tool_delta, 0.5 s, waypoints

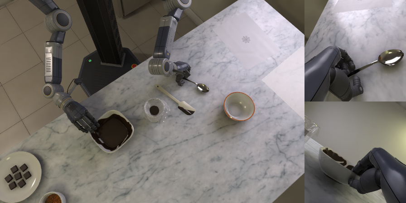R -243 954 245, 60 61 -52, 46 -80 -40, 4, tips 15 33 125, 21 51 126, 4 53 124, -12 63 121, -28 50 109. L 150 1005 476, 27 92 -27, -52 -10 -85, 9, tips 17 -29 106, 18 -65 108, 6 -43 74, -10 -40 66, -21 -39 60. Camera 1003, -1 94 35, 100 1 0

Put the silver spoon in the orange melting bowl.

R500500500499500500496t502511497i500497499m500500500r500500501l500500500 L500505501500500500491t500496500i501508500m500500500r500500500l500500500
